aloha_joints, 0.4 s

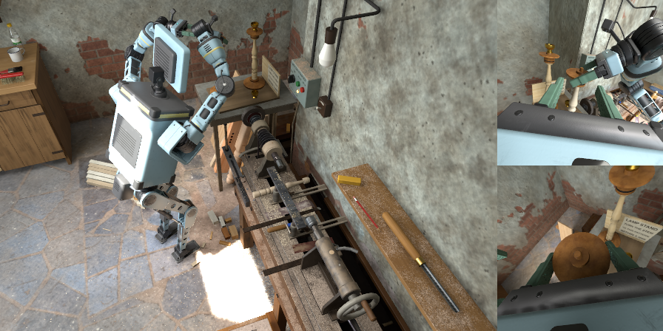R joints 146 3 -58 71 72 -98 45, 531 46 1394, 70 28 -66, 37 -93 1, 91. L joints 129 58 -51 109 113 -44 3, 467 157 1425, 49 -87 -3, -87 -49 -2, 60. Torso joints 416. Base. Camera -635 -1521 2450, 46 52 -72, 75 -67 -1
[2.243, 1.011, -0.895, 1.894, 1.977, -0.776, 0.055, 0.55, 2.555, 0.054, -1.019, 1.244, 1.249, -1.714, 0.794, 0.82, 0.416, 0.000, 0.000, 0.000]

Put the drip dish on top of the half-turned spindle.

[2.242, 1.012, -0.896, 1.896, 1.976, -0.775, 0.055, 0.55, 2.571, 0.043, -1.014, 1.212, 1.250, -1.719, 0.776, 0.73, 0.417, 0.000, 0.000, 0.000]
